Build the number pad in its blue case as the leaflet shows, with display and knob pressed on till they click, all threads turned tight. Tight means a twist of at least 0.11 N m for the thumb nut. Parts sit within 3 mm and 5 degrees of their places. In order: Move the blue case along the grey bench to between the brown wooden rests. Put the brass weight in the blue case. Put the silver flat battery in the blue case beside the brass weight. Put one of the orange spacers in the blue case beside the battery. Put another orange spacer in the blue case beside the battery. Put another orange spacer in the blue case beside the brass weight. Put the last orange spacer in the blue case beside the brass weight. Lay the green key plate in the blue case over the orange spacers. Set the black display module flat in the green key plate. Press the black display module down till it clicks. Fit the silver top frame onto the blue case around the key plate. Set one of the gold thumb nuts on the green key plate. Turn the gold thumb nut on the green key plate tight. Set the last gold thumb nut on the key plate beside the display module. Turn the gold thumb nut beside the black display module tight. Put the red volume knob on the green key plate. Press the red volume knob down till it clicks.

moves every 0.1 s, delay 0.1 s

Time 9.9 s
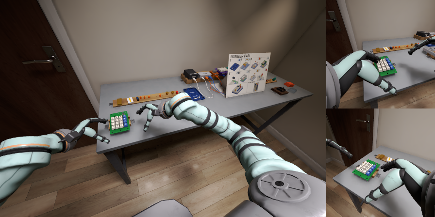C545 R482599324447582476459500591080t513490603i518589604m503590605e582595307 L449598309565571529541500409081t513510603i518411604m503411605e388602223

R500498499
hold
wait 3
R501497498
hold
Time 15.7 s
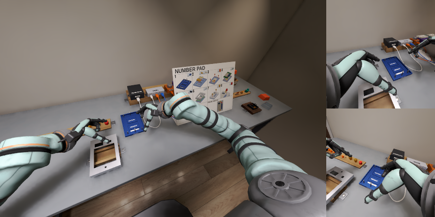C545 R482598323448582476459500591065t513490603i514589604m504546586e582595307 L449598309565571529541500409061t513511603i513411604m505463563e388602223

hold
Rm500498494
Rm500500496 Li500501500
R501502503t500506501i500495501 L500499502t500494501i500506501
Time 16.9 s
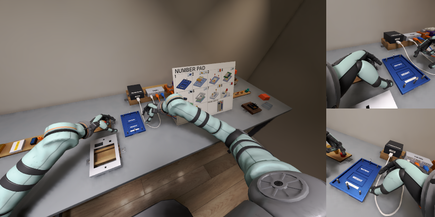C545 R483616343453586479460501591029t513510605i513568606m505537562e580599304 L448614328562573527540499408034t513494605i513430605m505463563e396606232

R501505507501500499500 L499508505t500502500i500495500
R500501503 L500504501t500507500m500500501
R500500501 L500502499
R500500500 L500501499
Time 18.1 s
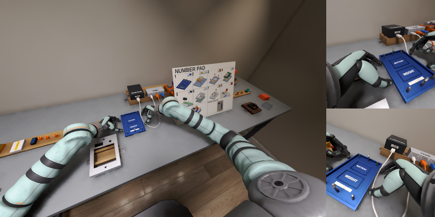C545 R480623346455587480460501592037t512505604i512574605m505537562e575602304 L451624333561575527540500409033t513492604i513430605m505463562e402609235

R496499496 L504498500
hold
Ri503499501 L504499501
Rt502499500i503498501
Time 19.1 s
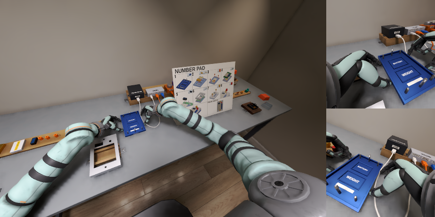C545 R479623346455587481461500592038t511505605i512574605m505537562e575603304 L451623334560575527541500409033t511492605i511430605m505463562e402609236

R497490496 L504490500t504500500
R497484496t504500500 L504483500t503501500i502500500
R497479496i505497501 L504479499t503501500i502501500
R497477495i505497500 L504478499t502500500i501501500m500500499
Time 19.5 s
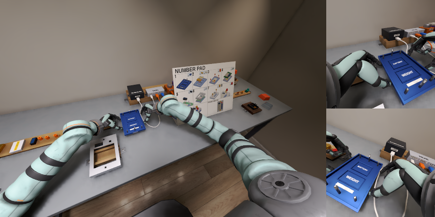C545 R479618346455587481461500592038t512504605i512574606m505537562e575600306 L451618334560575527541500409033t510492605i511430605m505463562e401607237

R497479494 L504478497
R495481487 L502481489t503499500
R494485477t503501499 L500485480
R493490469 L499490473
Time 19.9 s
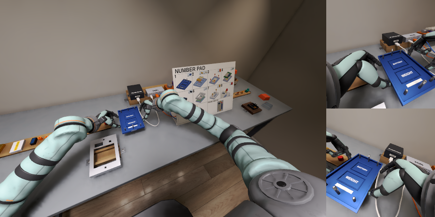C545 R478611341455587481461500592039t513505605i513575605m505537562e575597308 L451611329560575528541500409033t510492604i511429605m505463561e398605235

R492494465500499501500 L499495469
R493497462t499500500i504488502e494510495 L497497466500502499500t501500500i501499500m500500501
R494498464t498500501i500495501e493510495 L495498466i501499500
R495498470499500500500t497500501i497501500 L495498470
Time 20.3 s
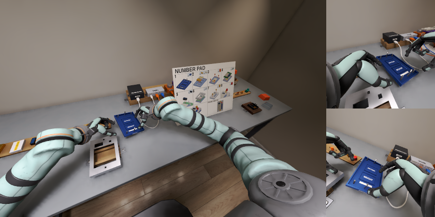C545 R476609329454587481461500592036t515505604i516571606m505537562e574600307 L450610318561575527540500408033t512492605i512430605m505463562e394606228

R496498474 L496499474500501500500
R497498481 L497499481
R498499487i499501500 L498498488
R500499493 L499499493
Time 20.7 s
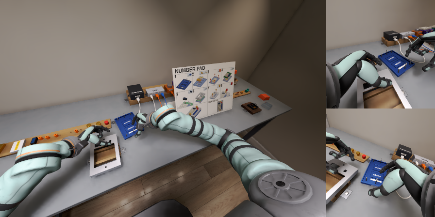C545 R474609319454587480461500592038t513505605i513573605m505537562e571602306 L448610308561574527540500408033t512492605i513430605m505463562e390607218

R500498496500500500500 L500499496
R500498497
hold
L501498499
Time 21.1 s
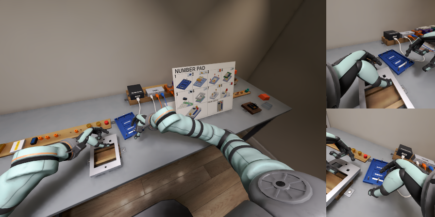C545 R474609318454587480461500592038t512505605i513574606m505537562e571603306 L448610307561574527539500408033t512492605i513430605m505463562e390607217

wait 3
L500499499
R500500503500499500500t500503500i500496500 L500498502500499501500t500495500i500505500
R500501511500498500500 L500495508499497502500t500499500i500501500
R501504523500495500500t500503500i500496500 L500498522497494504500t500498500i500502500
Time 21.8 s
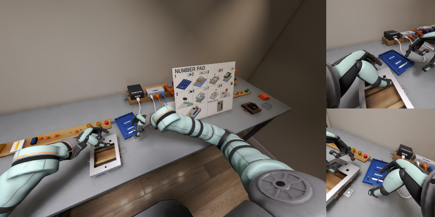C545 R474610320455587479459501591035t513506605i513571606m505537562e572602306 L448609309560575527541500409029t513490605i513432605m505463562e391606220

R501507537500492500500t500503500i500497500 L500507539495489508500t500499500i500501500
R501509546500491501500t500503500 L500512544495487509500i500502500m500500499
R501510548500490501500t500503500 L500513537496488508500i500501500m500501500
R501508541501491501500t500500499i500499500 L500511523498492505500t500499500i500501500
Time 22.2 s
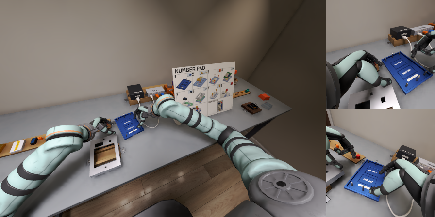C545 R474614336457587474449501586031t513509605i513568606m505537562e573599307 L447613324548583530554499416028t513489605i513433605m505463562e396606233

R500505529501494501500t500501500 L500509508t500498500i500501500m500500501
R500504516501497500500i500498500 L500506500500499501500t500499500i500502500m500499500
R499503506t500501500m500500499 L500504499t500499500m500500499
R500503501i499500500m500499500 Lm499500500
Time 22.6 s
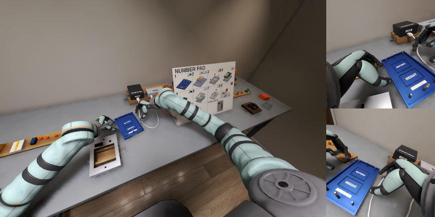C545 R474617347459586471442500581029t513510605i513567606m505537562e571597310 L447618328543585531558500419026t513488605i513434605m505463562e401606237

R500503500500500500500i500501500 L500500499m500500501
Rm500500501 Lm500500501
hold
hold
hold
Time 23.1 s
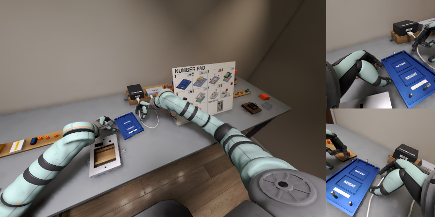C545 R474618347459586471442500581029t513511604i513568606m505537563e570597309 L447618328543585531558500419026t513488605i513435605m505464563e401607237

R499505498 L501504499
R499510497 L501509499501500500500
R498510498 L502510500
R498508498 L502507501
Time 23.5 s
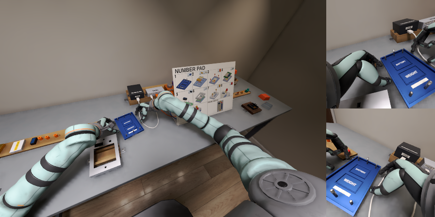C545 R473621347459586471442500581029t513511604i513568606m505537563e570599309 L447621328543585531558500419026t513488605i513435605m505464563e401608236

R498504497 L503504501
R497500496 L503500501
R497499496 L503498501
R497499497 Li501499500
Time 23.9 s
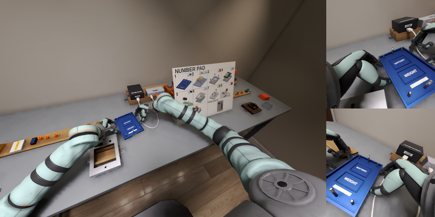C545 R472623346459587471442500581029t511511604i512568606m505537563e569600308 L448623329543585531558500419026t511488604i512435605m505464563e403609237

L503499500t502499500
hold
Rt503500501 Lt503500500
Ri502499500
hold
Rt504500500 Lt504500500i502501500
R498499496 L502498500
R498496496 L502495500
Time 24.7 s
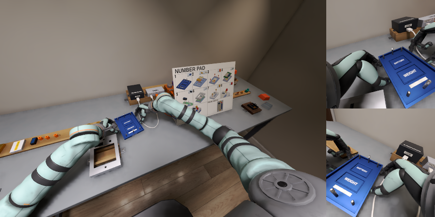C545 R472623347460587471442501582028t511511605i512568605m505537563e569600308 L448623329543585531559500419025t511487604i512434605m505464563e403609237

R497491497t505500500 L502491500t505500501
R498484497i503499500 L503484500i503501501
R498479496 L503478500e498491509
R498476496t506500500 L503476500e498490510
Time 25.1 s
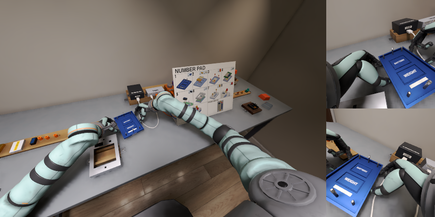C545 R472620346460587471442500582029t511511604i512568605m505537563e569599309 L448620329543585531559500419025t511487605i512434605m505464563e403608237

R498477495i503498500 L503477498t506500500e498491509
R498481487500501500500t506500500 L502480492500502499500
R498485478500503500500e501501499 L501485486500505499500
R499490471499505501500e502506496 L501491480501507499500i502500500
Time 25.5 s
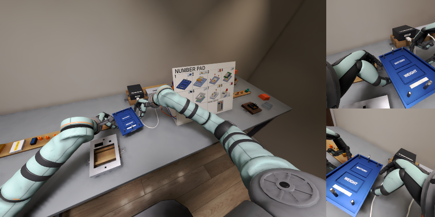C545 R472612345460587472443500582029t512511604i512568605m505537563e570595311 L448612327543585531558500419025t512487605i513435606m505464563e401604240

R499494466499506501500t506500500e502507495 L502495476501507499500t506500500
R499496465500506500500i503498501e501507495 L502497475500507499500i502500499
R499497465499506500500t507501500e499507495 L501498476500508499500
R499498467499505500500e497508495 L502498478500507499500t507500500
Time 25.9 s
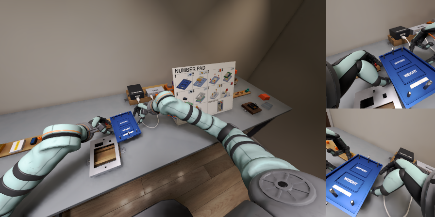C545 R473610331457587477453500588029t512510604i513568605m505537563e573598308 L447610317546585526549500413026t512487604i513434605m505464563e394604231

R498498471499505500500 L502497480500506499500
R498498478 L503498485500505499500t507499500i502501500
R498498484499502501500 L503498491500504499500
R498498489t508501501i502498500 L504498495i502502501
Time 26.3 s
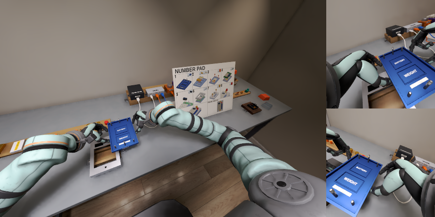C545 R474609322456587480459500591029t512511604i513568606m505537563e572600307 L446609310548585523543500410026t512488604i513434605m505464563e391604227

R497498493 L504498497i502501501
R497498494 L504498498
Lt508499500
L504498499
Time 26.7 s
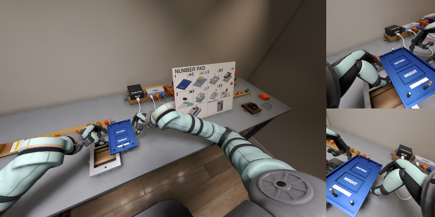C545 R474609320455587480460501592029t512511605i512567605m505537563e572601307 L446609308549585522541500409026t511488604i513435605m505464563e390604225

Lt509498500
hold
Rt508502499
hold
Lt510498500 B500506500
Rt509502500 B499517500
R495498495500500500500 Li502501501 B497529499
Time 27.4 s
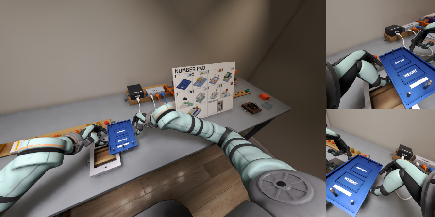C546 R473609320455587480460501592029t512511604i512568605m505537563e569600306 L446609307548585521541500409026t512487604i513434605m505464563e387603224

R492498494 B497540499
B496550499
B496556499
Lt510499500i501500500 B495560499
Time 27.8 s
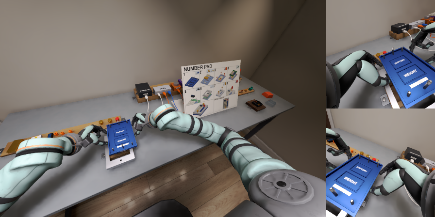C545 R473610320456587480460501592029t512511604i512568605m505537563e570601307 L445609307548585522541500409025t512487604i513434606m505464563e389603224

Ri503498500 B495562499
B495563499
Lt511499500 B495560499
Li502501499 B496555499
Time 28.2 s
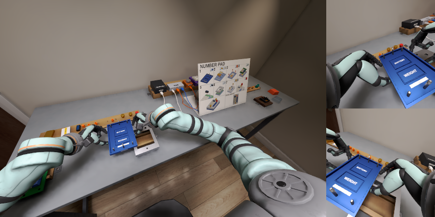C545 R474609320456587480460501592029t512511604i513568605m505537563e572600307 L446609308549585522541500409025t512487604i513434606m505464563e390603225

B497548499
Rt509502500 B497539499
B497528500
Lt511498500 B499516500
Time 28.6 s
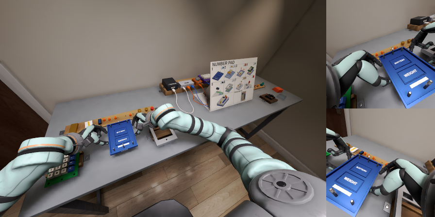C545 R474609320456588480460501592029t512511604i513568605m505537563e573601308 L447610308549584522541500409026t512487604i513434605m505464563e392604226

Lt512498500
Ri502497500
R499499498 Li501502501
Rt510503500
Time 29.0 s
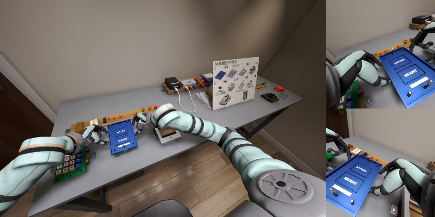C545 R474610320456587480460501592029t512511604i513568605m505537563e572600307 L446610308549585521541499409026t512487605i513434605m505464563e390603225

hold
Ri502497501
Li501501500
hold
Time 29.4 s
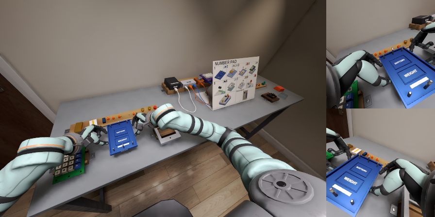C545 R474609320456587480460501592029t512511604i513568606m505537563e572600307 L446609308549585522541500409026t512487605i513435605m505464563e390603225

hold
Ri501497500 Li502500500
Lt513497499
R497502496 L504501500
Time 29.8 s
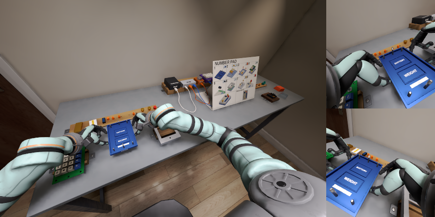C545 R474609320456587480460501592028t512511604i512568606m505537563e572600307 L446610308549585521541500409026t512487605i513434605m505464563e390603225

R498510497i502498500 L505510500
R499518497t511502500 L506518500
R499524496499501501500 L506524501500501499500
R499524496i502497499 L506524501
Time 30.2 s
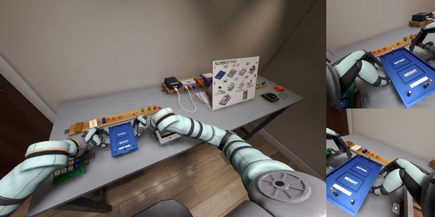C545 R474616320456587480460501592028t512511604i512568606m505537563e573603305 L447616308549585521540499408026t513487604i513434605m505464563e391606223

R498518496 L505517500
R497510496 L504510500
R497504497 L504505500
R497501497 L505501500i501502501
